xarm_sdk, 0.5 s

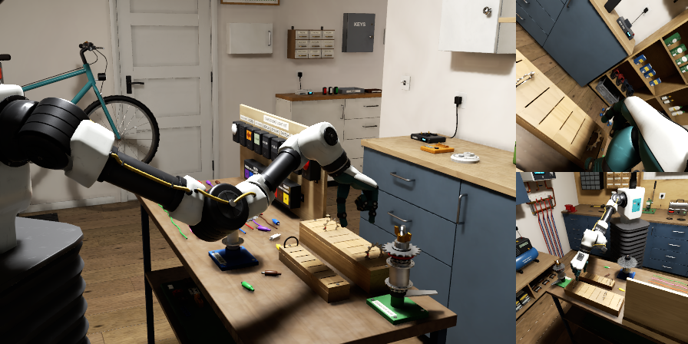R 482 -659 146, -16 -11 -98, 66 -75 -2, 41, tips 15 8 124, 15 85 125, 6 43 74, -10 40 66, -21 39 59. Base. Camera -752 -785 581, 93 28 -25, 29 -96 1
arm.set_servo_cartesian([481.9, -659.5, 146.4, -178.9, 11.3, 41.4])
arm.set_gripper_position(366)
arm.move_thumb(15.1, 8.0, 124.4)
arm.move_index(14.9, 85.3, 125.5)
arm.move_middle(5.7, 43.3, 74.3)
arm.move_ring(-9.6, 40.0, 65.6)
arm.move_little(-20.9, 39.1, 59.3)
base.move(0.0, 0.0, 0.0)

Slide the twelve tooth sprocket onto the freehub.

arm.set_servo_cartesian([468.8, -703.7, 104.5, -179.9, 0.3, 40.5])
arm.set_gripper_position(369)
arm.move_thumb(15.0, 7.9, 124.4)
arm.move_index(15.0, 85.5, 125.5)
arm.move_middle(5.7, 43.3, 74.4)
arm.move_ring(-9.7, 39.9, 65.5)
arm.move_little(-21.5, 39.2, 58.8)
base.move(0.1, 0.0, 0.0)
